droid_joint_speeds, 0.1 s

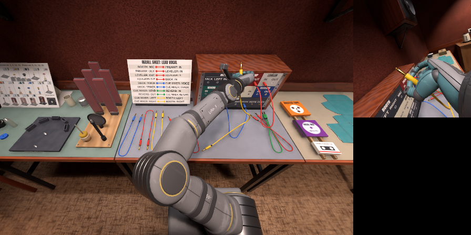R joints -85 49 -108 121 -1 3 121, 542 -111 393, 95 -8 -30, -4 -99 14, 1, tips 15 28 90, 17 46 92, 6 38 52. Torso joints 561. Base. Head 0 49. Camera 17 159 711, 66 0 -75, 0 -100 0

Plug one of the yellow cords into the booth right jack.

[0.79, -0.38, 0.85, -0.76, -0.49, 0.84, -0.32, 1.00, 0.000, 0.000, 0.000, 0.000, 0.000, 0.000, 0.000, 0.000, 0.000, -0.001, 0.000, 0.000, 0.00, 0.00, 0.00]
